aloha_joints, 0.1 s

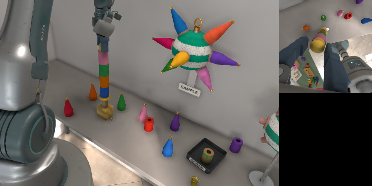R joints -23 27 91 0 61 -125, 561 220 409, 1 0 -100, -54 -84 -1, 50. Torso joints 312. Base. Camera -108 -385 799, 70 43 -57, 56 -83 7
[-0.393, 0.473, 1.590, 0.002, 1.068, -2.175, 0.56, 0.312, 0.000, 0.000, 0.000]

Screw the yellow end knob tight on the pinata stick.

[-0.382, 0.488, 1.563, -0.002, 1.076, -2.638, 0.56, 0.312, 0.000, 0.000, 0.000]
